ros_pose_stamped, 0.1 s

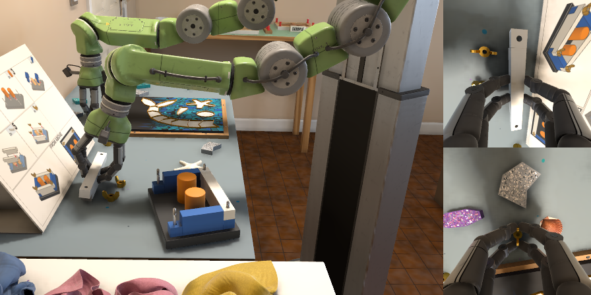R 498 -509 20, 0 0 -100, -66 -75 0, 0, tips 18 -6 147, 18 10 146, -18 8 147, -18 -7 147. L 629 -98 37, 30 -17 -94, 82 -46 34, 16, tips 18 15 145, 18 -17 146, -18 -17 146, -18 15 145. Base. Camera 874 805 500, -49 -77 -40, -85 52 3
right_pose: {position: {x: 0.4978, y: -0.5090, z: 0.0203}, orientation: {x: -0.936, y: 0.352, z: 0.002, w: 0.001}}
right_gripper: {position: 0.0000}
right_thumb: {thumb_x: 0.0181, thumb_y: -0.0059, thumb_z: 0.1469}
right_index: {index_x: 0.0184, index_y: 0.0096, index_z: 0.1464}
right_middle: {middle_x: -0.0184, middle_y: 0.0082, middle_z: 0.1466}
right_ring: {ring_x: -0.0184, ring_y: -0.0069, ring_z: 0.1469}
left_pose: {position: {x: 0.6288, y: -0.0978, z: 0.0373}, orientation: {x: 0.849, y: 0.499, z: 0.087, w: 0.149}}
left_gripper: {position: 0.0162}
left_thumb: {thumb_x: 0.0184, thumb_y: 0.0153, thumb_z: 0.1448}
left_index: {index_x: 0.0184, index_y: -0.0169, index_z: 0.1462}
left_middle: {middle_x: -0.0184, middle_y: -0.0169, middle_z: 0.1461}
left_ring: {ring_x: -0.0184, ring_y: 0.0153, ring_z: 0.1450}
base: {forward: 0.0000, left: 0.0000, turn_left: 0.000}

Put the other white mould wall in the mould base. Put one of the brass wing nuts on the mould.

right_pose: {position: {x: 0.4978, y: -0.5092, z: 0.0203}, orientation: {x: -0.936, y: 0.352, z: 0.002, w: 0.001}}
right_thumb: {thumb_x: 0.0181, thumb_y: 0.0231, thumb_z: 0.1278}
right_index: {index_x: 0.0184, index_y: -0.0294, index_z: 0.1184}
right_middle: {middle_x: -0.0184, middle_y: -0.0308, middle_z: 0.1176}
right_ring: {ring_x: -0.0184, ring_y: 0.0321, ring_z: 0.1179}
left_pose: {position: {x: 0.6288, y: -0.0980, z: 0.0377}, orientation: {x: 0.849, y: 0.498, z: 0.087, w: 0.150}}
left_gripper: {position: 0.0018}
left_thumb: {thumb_x: 0.0184, thumb_y: -0.0084, thumb_z: 0.1324}
left_index: {index_x: 0.0184, index_y: 0.0221, index_z: 0.1212}
left_middle: {middle_x: -0.0184, middle_y: 0.0221, middle_z: 0.1211}
left_ring: {ring_x: -0.0184, ring_y: -0.0214, ring_z: 0.1230}
base: {forward: 0.0001, left: 0.0000, turn_left: 0.000}
